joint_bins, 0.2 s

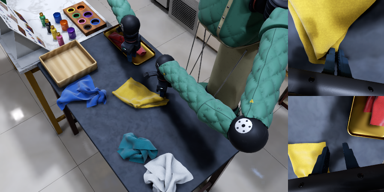R joints 74 49 -92 130 -107 86 144, 550 -142 112, 0 0 -100, -88 -47 0, 30. L joints 78 38 -111 129 62 -78 53, 502 77 15, 5 5 -100, -70 -71 -7, 7. Torso joints 725. Base. Camera 992 712 1104, -30 -50 -81, -86 51 0

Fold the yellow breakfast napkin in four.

128 128 128 128 128 128 128 70 128 128 128 127 128 128 127 16 128 128 128 128
